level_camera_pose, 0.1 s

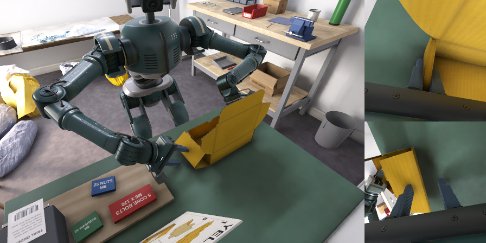R -11 541 426, 66 63 41, -53 78 -34, 46. L 243 555 557, 37 76 -54, -83 1 -56, 9. Base. Camera 580, -1 67 74, 100 1 0
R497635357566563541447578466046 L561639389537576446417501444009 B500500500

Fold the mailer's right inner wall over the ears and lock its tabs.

R502632360565563542448578465047 L560639389537576446417500444000
